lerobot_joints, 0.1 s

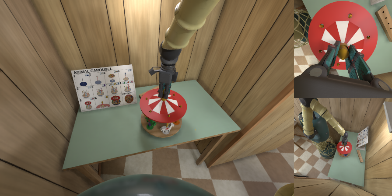R joints 160 -7 14 118 4 -40 122, 614 -66 267, 0 0 -100, 95 -32 0, 27. Torso joints 581. Base. Head 3 43. Camera 133 4 675, 73 3 -68, 5 -100 0
{"j1.pos": 159.8, "j2.pos": -7.5, "j3.pos": 13.6, "j4.pos": 117.9, "j5.pos": 3.5, "j6.pos": -40.5, "j7.pos": 121.5, "grip.pos": 24, "t1.pos": 580.7, "forward.pos": 0.0, "left.pos": 0.0, "turn_left.pos": 0.0, "pan.pos": 2.7, "tilt.pos": 42.9}

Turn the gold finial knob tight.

{"j1.pos": 159.6, "j2.pos": -7.5, "j3.pos": 13.6, "j4.pos": 117.7, "j5.pos": 3.5, "j6.pos": -40.6, "j7.pos": 121.5, "grip.pos": 49, "t1.pos": 580.7, "forward.pos": -0.2, "left.pos": 0.1, "turn_left.pos": 0.0, "pan.pos": 2.8, "tilt.pos": 43.0}
